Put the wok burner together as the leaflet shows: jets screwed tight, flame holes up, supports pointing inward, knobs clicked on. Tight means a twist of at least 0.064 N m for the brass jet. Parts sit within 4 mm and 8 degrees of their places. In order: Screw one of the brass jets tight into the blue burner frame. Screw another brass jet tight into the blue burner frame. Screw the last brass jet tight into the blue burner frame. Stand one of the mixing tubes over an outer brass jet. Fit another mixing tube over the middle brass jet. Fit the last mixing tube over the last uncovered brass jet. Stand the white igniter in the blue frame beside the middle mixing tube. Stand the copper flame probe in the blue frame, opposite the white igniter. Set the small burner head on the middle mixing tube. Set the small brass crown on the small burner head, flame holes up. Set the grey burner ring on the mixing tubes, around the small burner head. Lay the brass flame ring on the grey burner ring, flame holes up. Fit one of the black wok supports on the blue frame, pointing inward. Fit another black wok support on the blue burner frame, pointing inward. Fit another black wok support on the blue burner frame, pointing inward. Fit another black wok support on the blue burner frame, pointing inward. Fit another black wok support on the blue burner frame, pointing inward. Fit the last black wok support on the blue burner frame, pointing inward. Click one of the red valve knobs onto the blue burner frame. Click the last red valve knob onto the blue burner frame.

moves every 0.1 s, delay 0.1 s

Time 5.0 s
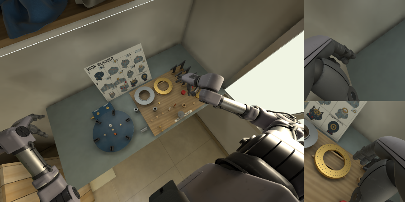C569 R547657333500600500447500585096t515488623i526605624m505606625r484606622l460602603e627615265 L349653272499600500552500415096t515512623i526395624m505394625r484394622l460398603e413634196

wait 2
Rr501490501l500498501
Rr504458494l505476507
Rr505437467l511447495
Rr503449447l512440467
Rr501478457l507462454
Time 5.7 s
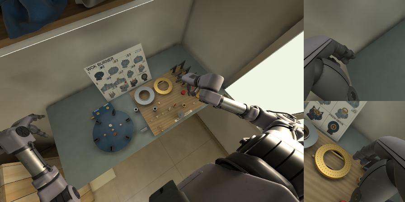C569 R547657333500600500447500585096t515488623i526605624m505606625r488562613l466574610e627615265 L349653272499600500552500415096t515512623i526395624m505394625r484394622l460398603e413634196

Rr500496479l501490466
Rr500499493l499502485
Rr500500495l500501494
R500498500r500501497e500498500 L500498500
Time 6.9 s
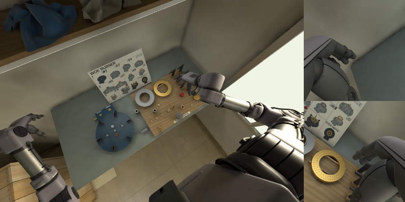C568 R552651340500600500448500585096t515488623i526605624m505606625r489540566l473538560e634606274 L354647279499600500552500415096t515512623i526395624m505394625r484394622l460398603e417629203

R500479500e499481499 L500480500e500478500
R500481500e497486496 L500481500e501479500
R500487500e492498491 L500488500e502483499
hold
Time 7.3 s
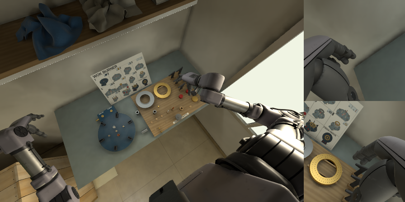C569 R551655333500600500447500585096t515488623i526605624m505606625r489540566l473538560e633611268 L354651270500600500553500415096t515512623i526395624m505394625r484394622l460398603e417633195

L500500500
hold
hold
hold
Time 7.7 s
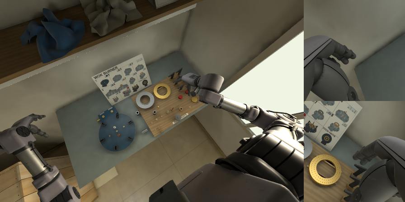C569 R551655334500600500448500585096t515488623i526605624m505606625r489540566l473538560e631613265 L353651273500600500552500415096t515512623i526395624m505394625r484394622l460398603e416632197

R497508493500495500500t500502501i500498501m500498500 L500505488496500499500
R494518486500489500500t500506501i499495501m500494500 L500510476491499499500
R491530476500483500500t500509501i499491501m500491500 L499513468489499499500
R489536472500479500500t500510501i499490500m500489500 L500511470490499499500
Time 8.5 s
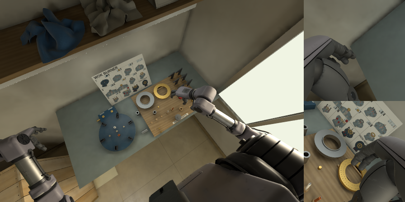C569 R545675318500600500418500557071t515503624i524589626m505590625r489540566l473538560e620631246 L353658255503598479553481418096t515512623i526395624m505394625r484394622l460398603e415633188

R486546464500472500500t500511500i499490500m500489500 L501507470489499499500
R485545465500472500500t500510500i499489500m500489500 L502506471489499499500
R485545465500473500500t500510500i499489500m500489500 L502505471489498498500
R485545464500473500500t500509500i499494500m500495500 L502504470489498498500
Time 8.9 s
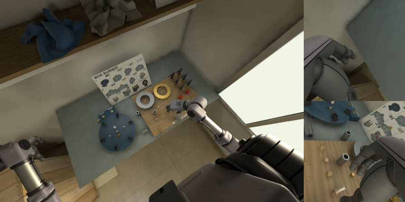C569 R539695303500600500402500521045t515516624i523576626m505576625r489540566l473538560e606640233 L354661242504593464554468423096t515512623i526395624m505394625r484394622l460398603e414633182

R487540468500475500500t500503500i500496500m500496500 L502503471490499498500
R489536472500477500500t500503500m500498500 L503502471490499498500
R491529477500481500500t500507498i500494498m500494498r500500499l500500499 L503501471489499498500
R493522482500487500500t500501500i500499500m500499500l500499500 L503500474490499499500
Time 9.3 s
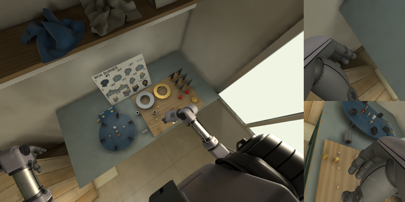C569 R533713289500600500401500484031t515523625i522569626m505569625r489540566l473538560e591646226 L355662229508587451555455430096t515512623i526395624m505394625r484394622l460398603e413631176

R496512491500493500500t499500500i500501500l500500501 L502501484494499499500
Rt500498501l500500501 L501501493
Rr500500501
R501500500
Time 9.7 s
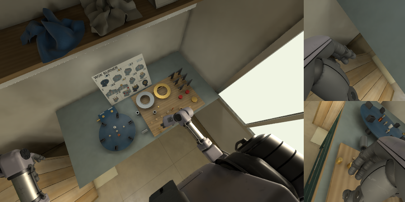C569 R531719284500600500404500472028t515526624i522568625m505568625r489540565l473537560e586647225 L356662221510582443555448435096t515512623i526395624m505394625r484394622l460398603e413631172

B500501500
B498507500
B496515500
B496518500
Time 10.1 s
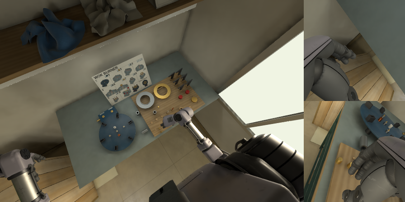C569 R530720277500600500404500472028t515525625i522569625m505568625r489540566l473537560e585649217 L355663215510582443555448435096t515512623i526395624m505394625r484394622l460398603e411632166

L499499499 B498512500
B498510500
B496514500
B496517500
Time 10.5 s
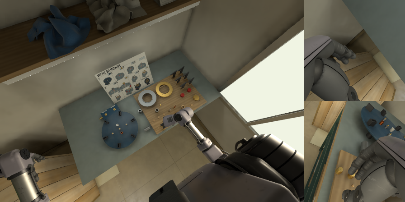C569 R530716280500600500404500473028t515526625i522569625m505568625r489540566l473537560e584645219 L354659218509582443554448434096t515512623i526395624m505394625r484394622l460398603e411628169

B497511500
L501500502500500500500 B498509500
B497514500
B496517500
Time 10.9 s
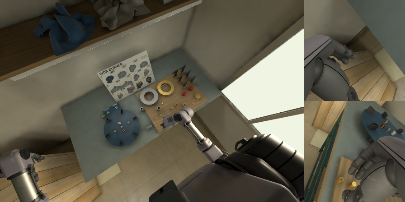C569 R532716285500600500404500471028t515526625i522569625m505568625r489540566l473537560e587645225 L357660220510582443556448435096t515512623i526395624m505394625r484394622l460398603e414629172

B497511500
L501501500
hold
hold
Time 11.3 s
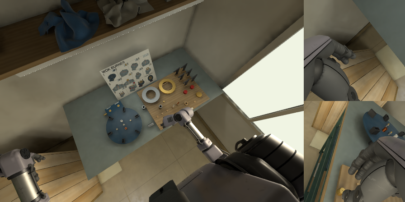C569 R531718284500600500404500471028t515526625i522569625m505568625r489540566l473537560e586647225 L356661219510581443556448435096t515512623i526395624m505394625r484394622l460398603e413630171

hold
hold
R500507500
R501514500
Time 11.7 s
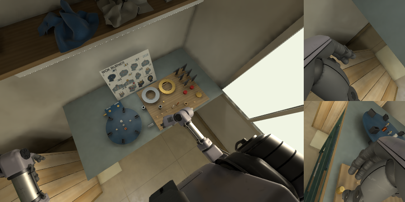C569 R531718284500600500404500471028t515526625i522569625m505568625r489540566l473537560e586647224 L356661219510581443556448435096t515512623i526395624m505394625r484394622l460398603e413630171

R501518500
R501518500
R500515500
R500509500
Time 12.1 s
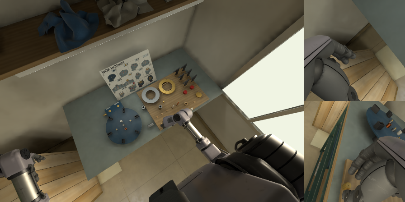C569 R531725284500600500404500471028t515526625i522569625m505568625r489540566l473537560e585648226 L356661219510581443556448435096t515512623i526395624m505394625r484394622l460398603e413630171

R500504500
hold
hold
R500501500
R500503500
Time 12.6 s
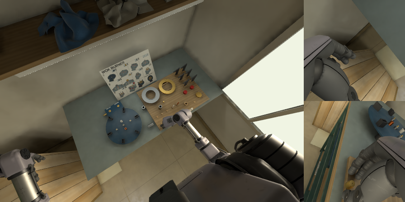C569 R531727284500600500404500471028t515526625i522569625m505568625r489540566l473537560e584648227 L356661219510581443556448435096t515512623i526395624m505394625r484394622l460398603e413630171

R500504500
R500500500
hold
hold
hold
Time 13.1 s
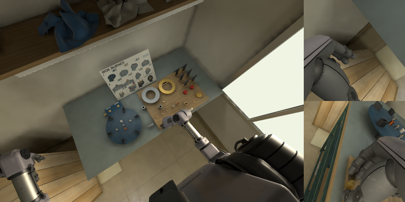C569 R531728284500600500404500471028t515526625i522569625m505568625r489540566l473537560e583648227 L356662219510581443556448435096t515512623i526395624m505394625r484394622l460398603e413630171

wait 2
Rt499501500m500499500
Rt500505500i500496500m500496500
Rt500506500m500495500
Rt500506500i500495500m500495500
Rt500505500i500495500m500495500
Rt500505500i500495500m500495500
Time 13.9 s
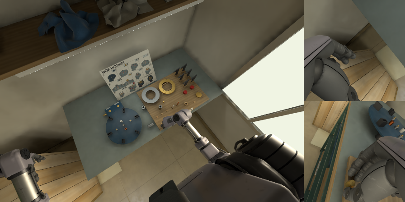C569 R531728284500600500404500471019t515530625i522565625m505563625r489540566l473537560e584648227 L356661219510581443556448435096t515512623i526395624m505394625r484394622l460398603e413630171

Rt500506500i500495500m500495500
Rt500506500i500495500m500495500
Rt500507499i500495500m500495500
Rt500502499i500499500m500494500
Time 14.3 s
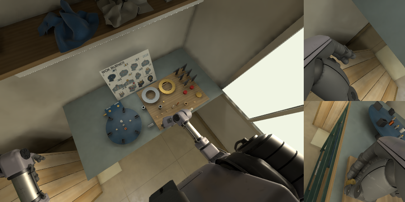C569 R531728284500600500404500471009t515535625i521559626m505557626r489540566l473537560e584648227 L356661219510581443556448435096t515512623i526395624m505394625r484394622l460398603e413630171

Rt500507498i500497499m500498499r500500499l500500499
Rt501512496i500495498m500497497r500500498l500500498
Rt502517495i499493498m500496497r500500497l500500497
Rm500494497r500500497
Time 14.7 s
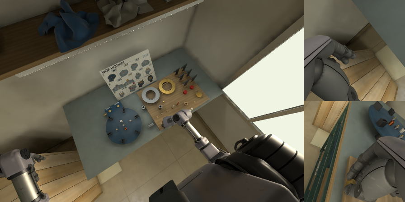C569 R531728284500600500404500471005t515536625i521558626m505556625r489540565l473538559e584648227 L356662219510581443556448435096t515512623i526395624m505394625r484394622l460398603e413630171

Ri499493497r500500497l500500497
Rt501515495i499492497m500493497r500500497
Rr500500497l500500498
Rr500500497l500500498
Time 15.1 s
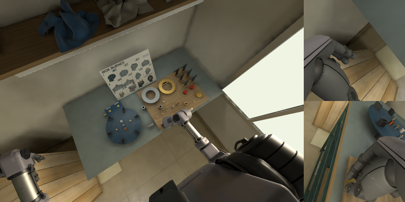C569 R531728284500600500404500471005t515537625i521558625m505556625r489540562l473538556e584648227 L356661219510581443556448435096t515512623i526395624m505394625r484394622l460398603e413630171

R500496500r500501497l500501498
R500489500
R500477500t502515495r500501498l500501498
R500466501
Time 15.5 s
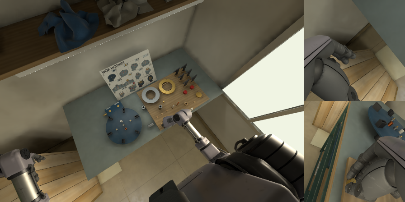C569 R531726284500600500404500471004t515537625i521558626m505556625r488541558l473538553e584648226 L356661219510581443556448435096t515512623i526395624m505394625r484394622l460398603e413630171

R503458510500496500500
R507458524499490500500r500501499l500501499
R511466543500483500500
R515482555500478500500
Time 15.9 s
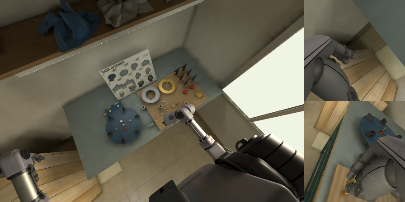C569 R532710288500600500406500465004t515538625i521558626m505556625r488541557l473539552e590646230 L356661219510581443556448435096t515512623i526395624m505394625r484394622l460398603e413630171

R517491562500475500500
R518493564499474500500
R517494563499474500500
R517494562500474499500
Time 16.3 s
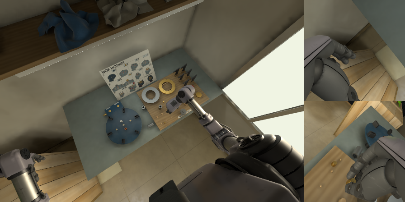C569 R539704312499600500424500436004t515538625i521558626m505556625r488542556l472540551e589645259 L356661219510581443556448435096t515512623i526395624m505394625r484394622l460398603e413630171

R516497558501476499500
R514500551501479499500
R509509535500485499500
R504520516500492499500
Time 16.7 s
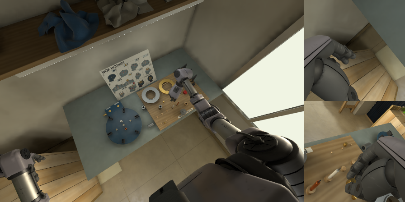C569 R546703337499600500450499413004t515538625i521558626m505556625r488542556l472540551e573638284 L356661219510581443556448435096t515512623i526395624m505394625r484394622l460398603e413630171

R501520503
hold
hold
hold
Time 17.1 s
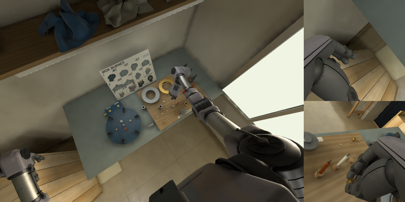C569 R547709341499600499456499410004t515538625i521558626m505556625r488542556l472540551e565634291 L356661219510581443556448435096t515512623i526395624m505394625r484394622l460398603e413630171

hold
hold
R500501500 B500501500
B500507502
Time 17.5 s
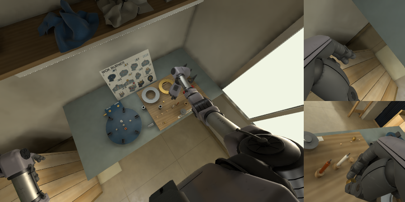C569 R547709341500600500456500410004t515538625i521558626m505556625r488542556l472540551e566634291 L356661219510581443556448435096t515512623i526395624m505394625r484394622l460398603e413630171

B500516505
B500527508
B499537511
B499547514
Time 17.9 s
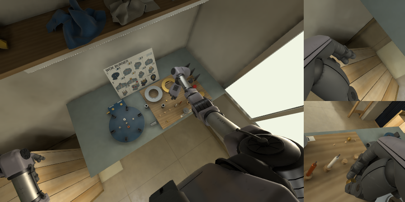C568 R543711342500600500455500410004t515538625i521558626m505556625r488542556l472540551e561636291 L352663221510581443555448435096t515512623i526395624m505394625r484394622l460398603e409632172

B499554516
B499560518
B498565519
B498569520
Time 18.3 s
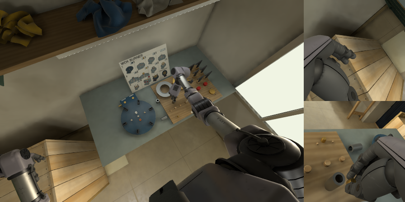C569 R546709340500600500456500410004t515538625i521558626m505556625r488542556l472540551e567634291 L354662219510581443555448435096t515512623i526395624m505394625r484394622l460398603e414630173

B498571521
B498571521
B498568521
B498565520
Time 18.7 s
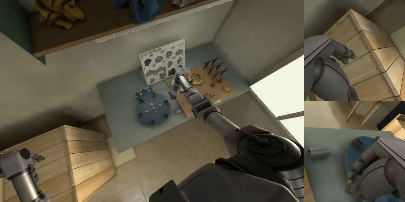C570 R543711336500600500456500410004t515538625i521558626m505556625r488542556l472540551e565637288 L352664215510582443556448435096t515512623i526395624m505394625r484394622l460398603e412632169

B498560518
B499555516
B499548514
B499539512
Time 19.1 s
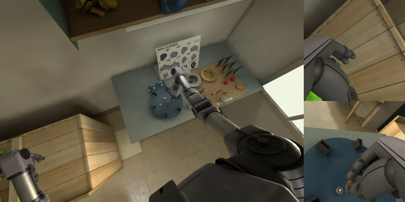C569 R543710338500600500456500410004t515538625i521558626m505556625r488542556l472540551e564635290 L352662217510581443556448435096t515512623i526395624m505394625r484394622l460398603e411631171

B499529509
B500518505
B500508502
Rt501514495i499491496r500501500l500501499
